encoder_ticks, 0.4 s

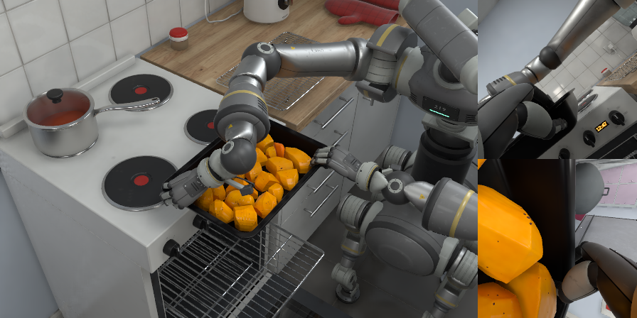R joints 137 40 -110 75 52 -82 25, 817 -371 974, -16 -72 -67, 99 -8 -15, 0, tips 13 32 103, 18 42 104, 4 42 103, -10 49 102, -22 41 91. L joints 114 29 -95 119 34 -1 46, 523 -173 974, -1 -75 -67, -1 67 -75, 0, tips 13 -37 103, 15 -49 104, 3 -46 105, -10 -48 102, -24 -55 91. Torso joints 126. Camera 1376 237 1817, -59 -45 -67, -61 79 0
3601,2499,793,2906,2636,1114,2334,0,13,32,103,18,42,104,4,42,103,-10,49,102,-22,41,91,3340,2377,972,3403,2432,2036,2571,0,13,-37,103,15,-49,104,3,-46,105,-10,-48,102,-24,-55,91,126

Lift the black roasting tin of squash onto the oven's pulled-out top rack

3567,2394,800,2902,2640,1065,2432,0,15,63,86,16,27,96,5,30,94,-9,41,99,-22,41,91,3402,2542,855,3456,2408,2175,2566,0,12,-67,84,16,-35,98,4,-36,99,-9,-43,100,-24,-53,91,127
